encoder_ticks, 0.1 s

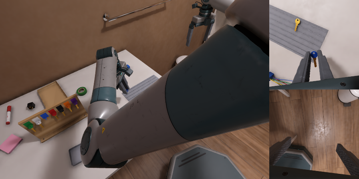R joints 42 13 -29 72 29 -104 23, 689 -209 163, 0 0 -100, 0 -100 0, 128. L joints 14 38 -19 95 51 -86 64, 542 350 94, 10 -23 -97, -71 67 -23, 19. Torso joints 931. Base. Camera 46 458 655, 64 -20 -74, -37 -93 -6
2522,2201,1717,2862,2381,867,2306,128,2210,2475,1830,3125,2623,1071,2781,19,931,0,0,2048

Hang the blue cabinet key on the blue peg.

2522,2201,1716,2861,2381,867,2307,128,2139,2489,1925,3145,2675,1124,2839,12,931,0,0,2048
